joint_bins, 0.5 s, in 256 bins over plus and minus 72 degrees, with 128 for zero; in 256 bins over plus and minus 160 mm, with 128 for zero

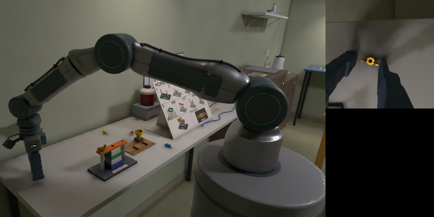R joints -40 70 57 -1 54 136, 588 457 19, -1 -1 -100, 100 -10 0, 50. Torso joints 251. Base. Camera -284 595 542, 73 -60 -33, -62 -78 5

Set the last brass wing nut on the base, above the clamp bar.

128 129 128 128 128 128 88 128 128 128 128
